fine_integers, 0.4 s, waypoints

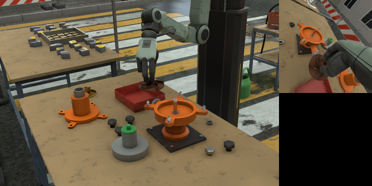R 539 37 948, 0 1 -100, 89 45 1, 22, tips 20 35 148, 30 76 150, 8 77 150, -13 52 67. Base. Camera 1483 853 1440, -66 -62 -41, -67 74 -5
53852,3706,94805,-16526,-26707,-130,2168,1980,3541,14828,3038,7584,14982,799,7653,14986,-1335,5211,6741,0,0,0

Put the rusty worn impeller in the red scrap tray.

47806,-9180,88660,-11667,-29162,-45,761,2268,6483,13806,2809,6055,14473,738,6159,14363,-1334,5220,6744,-1,0,0
